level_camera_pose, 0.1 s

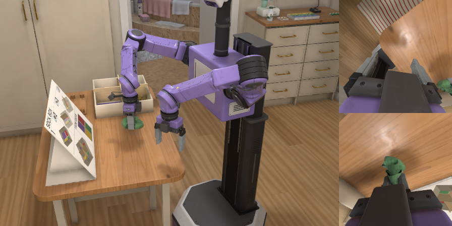R -180 837 1404, -1 100 -1, -10 -1 -99, 16. L -9 811 1214, 0 100 0, -86 0 51, 94. Base. Camera 917, -1 48 88, 100 1 0
R455709601499600499490499401016 L498703554500600500414500551094 B500500500

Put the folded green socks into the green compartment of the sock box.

R454703619500600500471500404012
